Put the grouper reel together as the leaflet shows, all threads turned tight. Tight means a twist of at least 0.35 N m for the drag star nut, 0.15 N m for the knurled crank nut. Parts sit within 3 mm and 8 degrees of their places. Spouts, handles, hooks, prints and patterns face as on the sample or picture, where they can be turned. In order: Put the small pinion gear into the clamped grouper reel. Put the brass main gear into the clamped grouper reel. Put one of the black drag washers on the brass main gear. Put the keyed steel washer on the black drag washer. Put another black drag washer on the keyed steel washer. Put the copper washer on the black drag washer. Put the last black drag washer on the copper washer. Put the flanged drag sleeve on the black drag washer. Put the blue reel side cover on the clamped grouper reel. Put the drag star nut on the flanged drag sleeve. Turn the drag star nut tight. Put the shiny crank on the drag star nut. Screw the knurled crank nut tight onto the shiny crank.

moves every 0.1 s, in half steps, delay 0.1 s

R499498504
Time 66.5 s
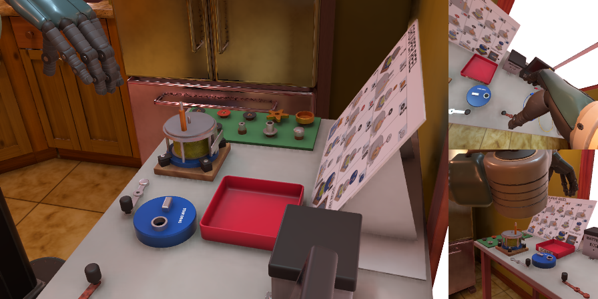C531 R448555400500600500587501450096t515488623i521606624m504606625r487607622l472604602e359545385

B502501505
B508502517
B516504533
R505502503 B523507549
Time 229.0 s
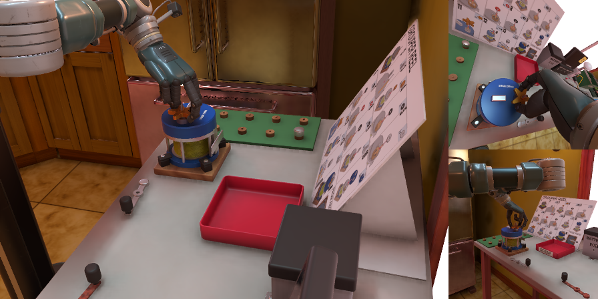C531 R474602461500600501564501423030t516526624i524564625m506579625r490540558l479540553e435537405

R495498497500566502500t501516495i499491497r500501499e532444552
R495500497500566500500t501518495i498490497m500492498l500501499e526442551
R493500496500566500500r499502499e520442549
R493498496500566500500e517458545
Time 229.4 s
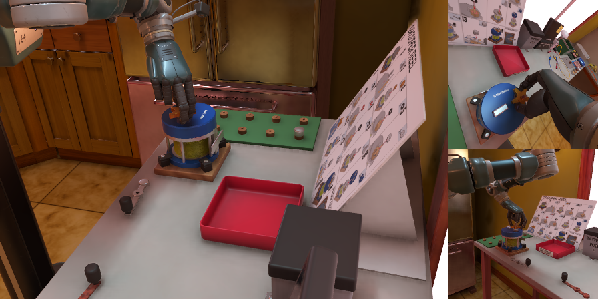C531 R474602461500600500521500402029t516526624i524563625m506578625r490541556l478541551e441525415

R492498498500564502500e514482530
R492500498500564502500e513484527
R490500498500566500500e510490521
R490498498500566500500e506502510
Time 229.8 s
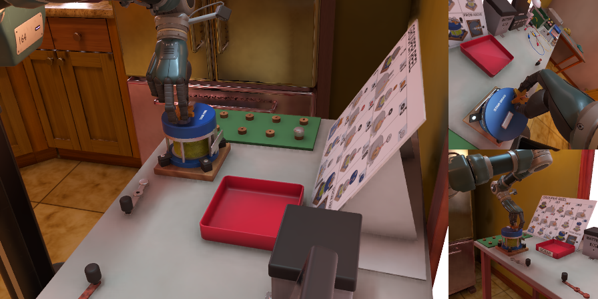C531 R474602461500600500474500403029t517525624i524562625m506577625r490543556l478541551e444521422

R490500498502564502500e505512503
R490500500502564500500t499520494i499493498m500495499
R490500500502566500500
R490500500502566500500
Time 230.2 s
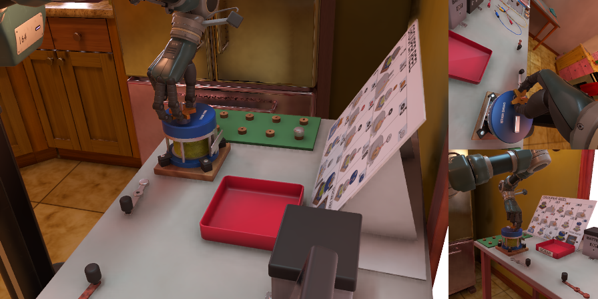C531 R473602460501600500433501426029t517524625i524561625m506576625r490543556l478541551e444523421

R489500502500566502500
R489500502500564502500
R489500502502564500500
R489500502502566500500
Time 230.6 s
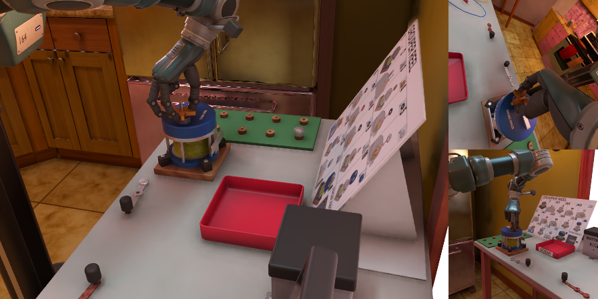C531 R473602460500600500407500464029t515524625i524560625m506576625r490543556l478541551e443526418

R491500504502566500500
R491500504502564500500i499496498m500497499
R491500504502564500500
R491500504502566500500
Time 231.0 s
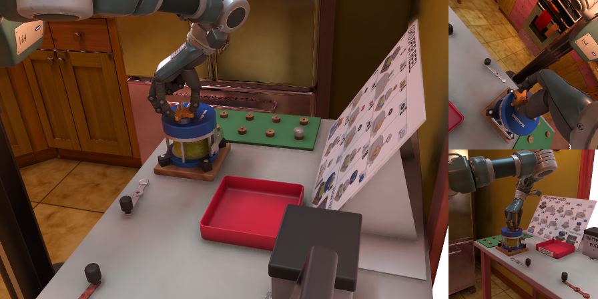C531 R473602461500600500401500511029t513523624i524559624m506576625r490543556l478541551e439528412

R490500506502566500500t503521494i499496499
R492500507502566500500
R492500507502564500500t505521494
R492500507502564498500
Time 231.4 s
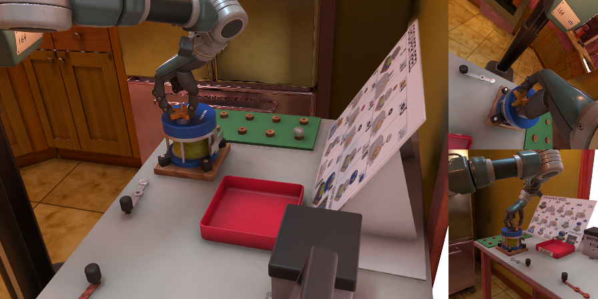C531 R472602461500600500417500555029t513524624i524560624m506576625r490543556l478541551e433529404

R492500507500566498500
R493500505502562500500
R495500505502538500500t506521495e476496480
hold
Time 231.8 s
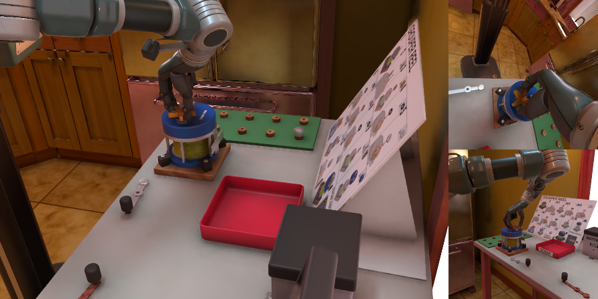C531 R472602461500600500448500586029t512524624i524560625m506577625r490543556l478541551e426529398

R493500505500502498500
R493500505
hold
Rt505516497i499496499
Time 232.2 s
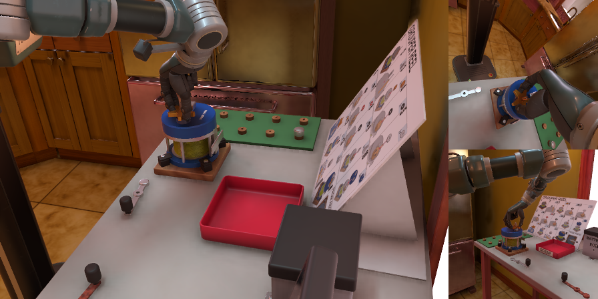C531 R473602462500600500451500587029t513524624i523560625m506577625r490543556l478541551e425528398

R493498505500500500500t502505499i500499500m500499500
R493496505t500499500i500501500m500501500
R493494505t500499500m500502500
R495490503t501499500i500503500m500502500
R497486503t502500500i500503500m500503500
R500484502500494498500t502496499i500508500m500506500r500499501l500499501
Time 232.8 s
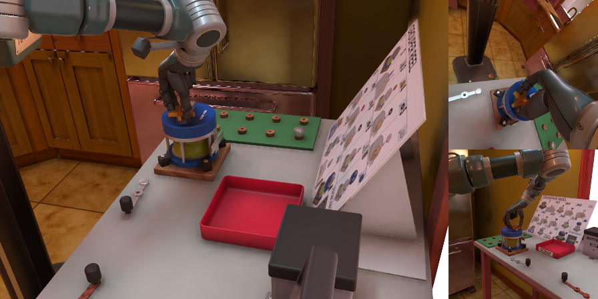C531 R472600462500600500451500587036t511520625i524562625m506579625r490543556l478541551e425527398

R498488502500460500500t503490499i500518500m500511500r500497503l501498503
R498496500500424500500t503489500i500518501r500498506l501498505
R500500502500406500500t502494500m500505500r500499504l500499503
R500500500498402500500i500505500m500500501r500500503l500500502
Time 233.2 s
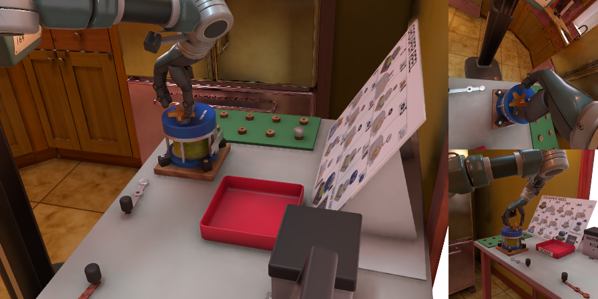C531 R472599461500600501423500564059t515510624i524580626m506589625r490540560l479539555e433528404

R496500499498400500500m500497500r500500502l500500502e545494555
R497500497498400500500m500496500
R498498498498402500500i500501500m500496500r500500502
R500498500498402500500m500497500r500500502l501500502
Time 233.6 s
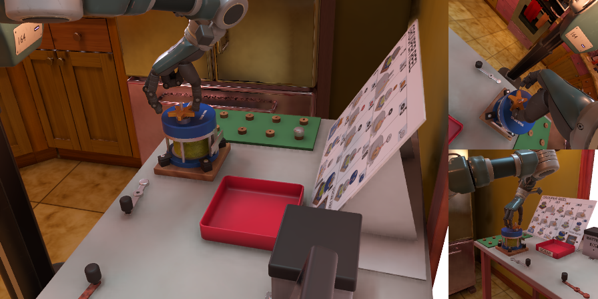C531 R472599461500600501400500496059t515510624i524583625m506586625r490540563l478539557e441527415

R500500500498402502500r500500502e519488535
R502500500498402500500r500500502e511468533
R502498500500402500500l500500501e504458529
R500498502500402500500r500500501
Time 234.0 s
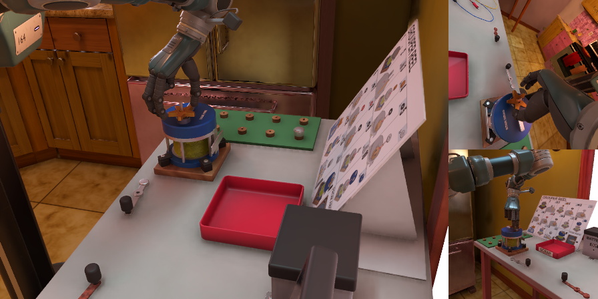C531 R472599460500600501427501431058t515510624i524583625m506584625r490540565l479539559e443521421

R500498502498404500500
R502498500498410500500
R502498502500442500500
R499500504500478500500
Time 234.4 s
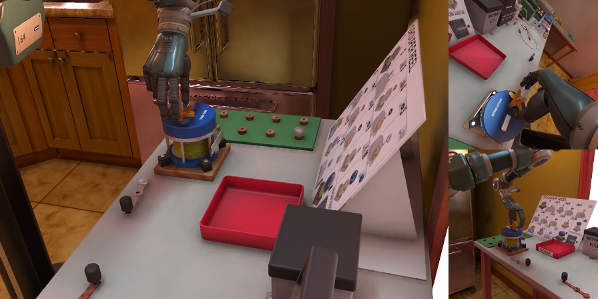C531 R473599460500600500485500401058t515510624i524583625m506584625r490540566l478539559e441518420

hold
hold
R499506504500506500500t500504500i500497500m500497500
R499514504t500506500i500495500m500495500
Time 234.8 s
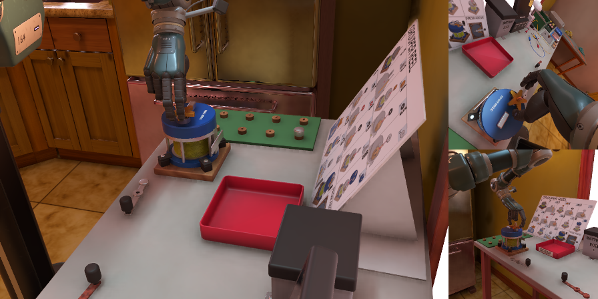C531 R473599460500600500489500401058t515510624i524583625m506584625r490540566l478539559e442518420

R501516504500490500500i500495500e503500505
R500512502500474500500t500505500i500495500m501495500e498496500
R498504502498472500500t500504500i500495500m501495500
R498500502498480500500i500495500m500495500
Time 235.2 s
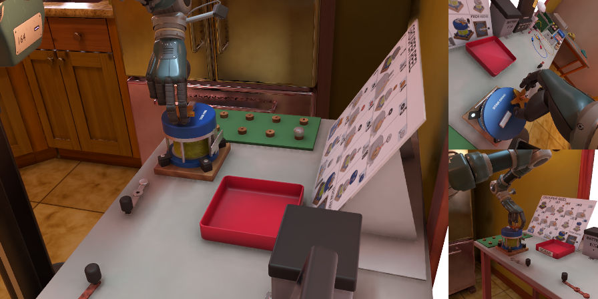C531 R473602460499600500499500400046t515517624i524577625m506578625r490540566l478539559e442518420

R500498502500488500500t499499500i500495500m499500500
Ri500495500m500501500
Ri500495500
Ri500495500
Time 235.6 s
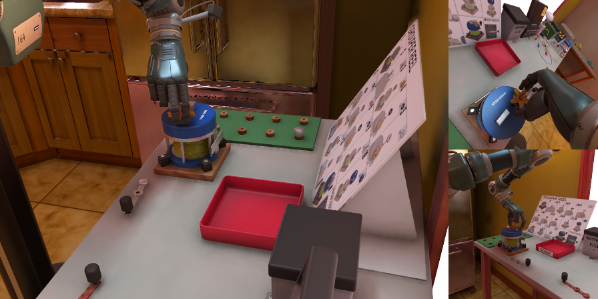C531 R473602460499600500506500400043t515516624i524571625m506577625r490540566l478539559e441518420

Ri500495500
Ri500495500
Ri500495500
R497500503500504500500i500494500
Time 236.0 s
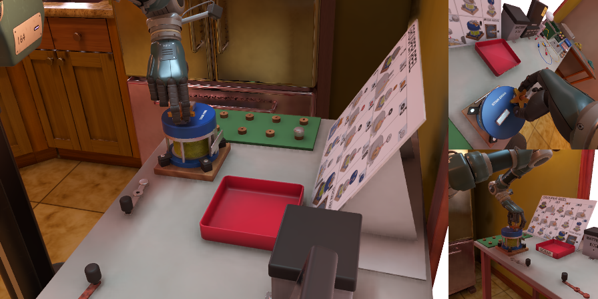C531 R474602460499600500506500400040t515516624i524566626m506578625r490540566l478539559e441518420

R497500503500526500500i500494500
R497500503500548500500i500493499
R495500503500560500500i499492499
R493500503500562500500i499491499
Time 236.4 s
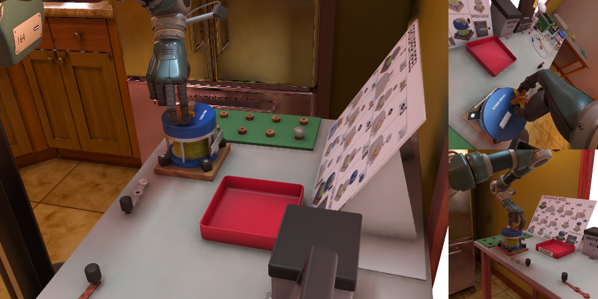C531 R474602460500600500483500401039t515516624i525562626m506578625r490540566l478539559e443520422

R493500505500562500500
R493500505500562500500i499490499
R495500505500562500500t501506500i498493498m500498500e504510501
R495500505502562500500t501513499i497490496m500494499r500500498l501500498
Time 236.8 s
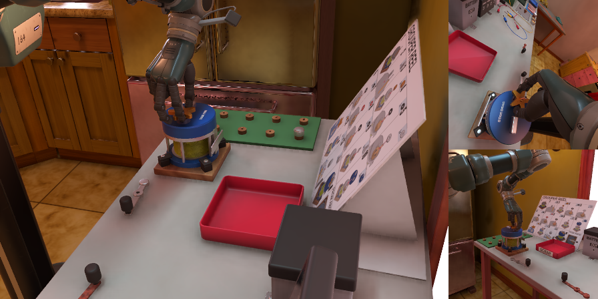C531 R473602460500600500442500419037t515516624i526558627m506578625r490540566l478539559e444522422

R496500507502562500500t501520497i496488495m500490498r500500497
R496500507500562500500i496487495l501501497
R495500505500562500500t501518496i496484494m500492498r500500497
R495500505502562498500t502518496i496483494r500500497l501500498
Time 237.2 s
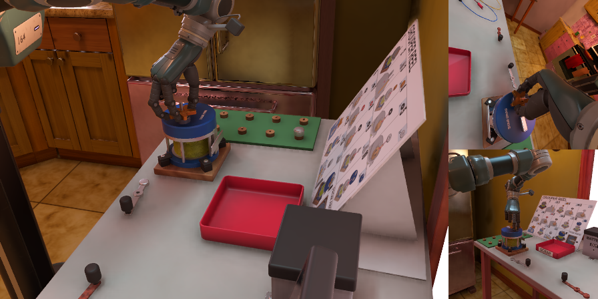C531 R473602460499600500412499452028t514522624i525558627m506572625r490540563l479540557e444525420

R494500507502562498500l500500498
R495500505500562500500t504519495m500497499r500500497l500500498e488506479
R497500505500562500500
R497500505500562500500r500501497l500501498
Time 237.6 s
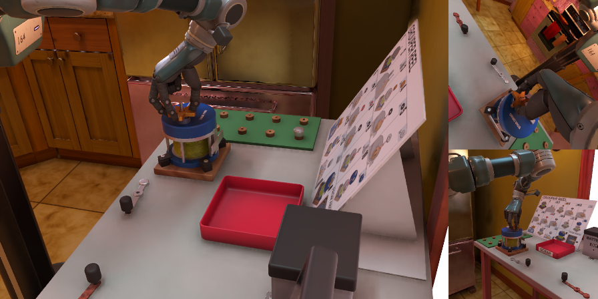C531 R472602461500600500400500495025t513522624i526556627m506567623r490540560l479540554e441526415

R497500505502562498500
R497500505502560498500
R497500505500560500500t505519496i494484494m500499500r500501498l500501498e472500467
R497500503500562500500
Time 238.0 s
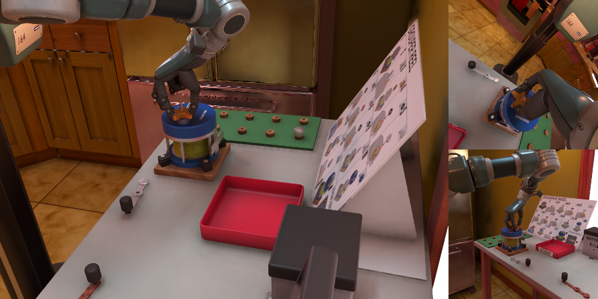C531 R472602461500600501408500539025t513522624i526556627m506567623r490541558l478541553e436527409

R497500503500562498500
R497500503500562498500t506519495i496485494r499502499
R499500506500562500500
R501500506502556500500t510520496m500499500
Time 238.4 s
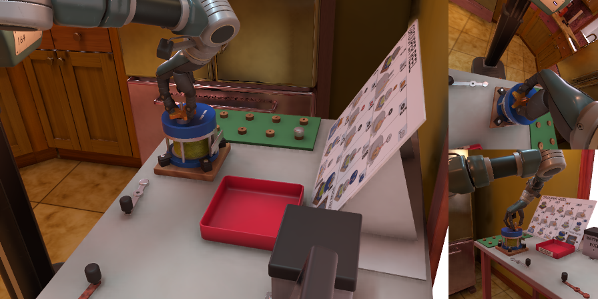C531 R472602462500600500435500576025t510522624i524556627m506568624r490542556l478542551e429527401

R499500504500536498500
R499500504500514498500
Rt512519496
hold
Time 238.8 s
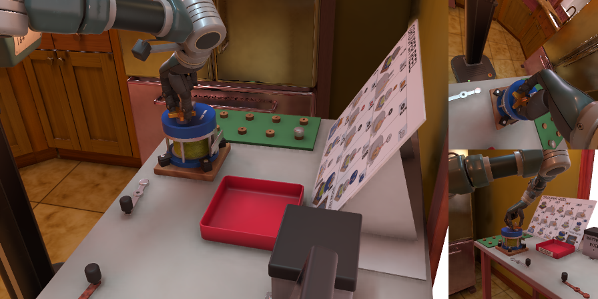C531 R472602462500600500452500588024t510522624i525556627m506568624r490543556l478542551e426527398

Rt510515497i497489496
Rt503505500i499496499m500499500
R497498503t499500500i500501500m500501500
R497494503t500499500m500502500
R500490502t500499500i499502500m500503500
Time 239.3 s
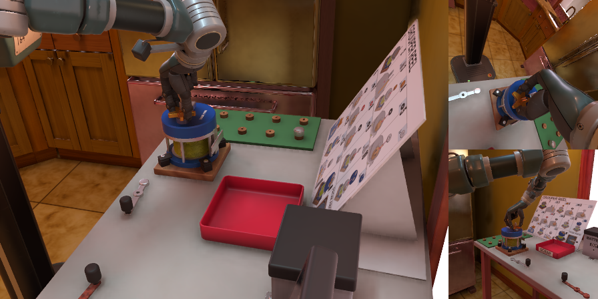C531 R472602462500600500452500588027t509521624i525557627m506568624r490543556l478542551e425527398

R500484502t501498500i499503500m500503500e498488502
R499480504500494500500t502495500i499507499m500506500r500499501l500499501
R497484503500466500500t504490500i500517499m500514501r500499502
R500492502498434500500t504487500i499528496m501517501r500498506l501498505
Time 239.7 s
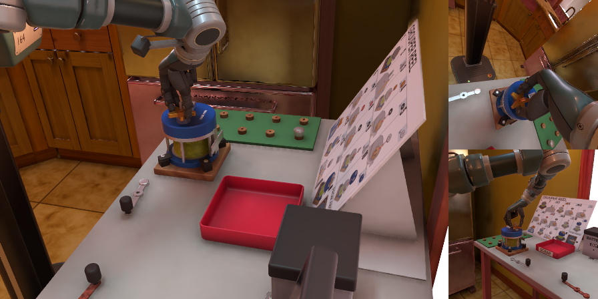C531 R472599462500600501449500586036t510517624i524562626m506574624r490542556l478541551e427525400

R500500500498416500500t504492500i499521498m501511501r500499504l501499503
R498500500500412500500t502498500i499509499m500503500r500499507l501499503
R496500499500414500500t501502500m500497500l501499504
R497498497498414500500i500498501m500496500r500499504e538494549
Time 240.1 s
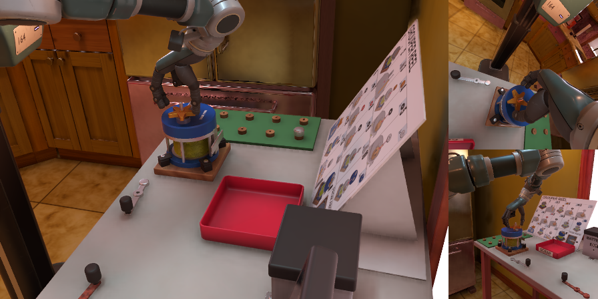C531 R472599462500600501409500542063t514508624i524585624m506587625r490541563l478539555e437526409

R498498500498414500500t501502500r500500502l500500503
R500498500498420502500t501501500
R498500502498450502500i500499500
hold
